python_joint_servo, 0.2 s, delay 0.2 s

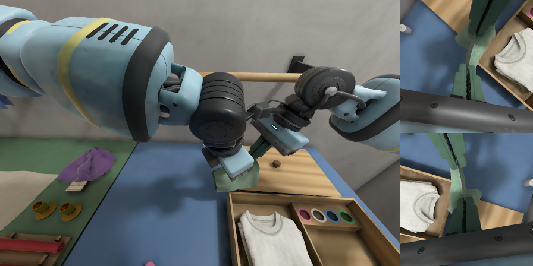R joints 118 48 -70 112 -74 86 -50, 464 -141 204, 0 40 -92, 89 41 18, 2. L joints 152 9 -104 109 99 -61 33, 434 -74 204, 29 -24 -92, -89 -42 -17, 3. Torso joints 366. Base. Head 0 38. Camera 215 0 480, 79 0 -61, 0 -100 0
right.servo_j([2.065, 0.830, -1.229, 1.963, -1.293, 1.496, -0.874])
right.gripper.move(0.002)
left.servo_j([2.658, 0.159, -1.807, 1.904, 1.721, -1.064, 0.581])
left.gripper.move(0.003)
torso.move(0.366)
base.move(0.000, 0.000, 0.000)
head.move(0.001, 0.662)

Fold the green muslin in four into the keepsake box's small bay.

right.servo_j([2.057, 0.827, -1.226, 1.915, -1.274, 1.520, -0.977])
right.gripper.move(0.000)
left.servo_j([2.633, 0.123, -1.783, 1.873, 1.684, -1.109, 0.664])
left.gripper.move(0.005)
torso.move(0.367)
head.move(0.001, 0.663)
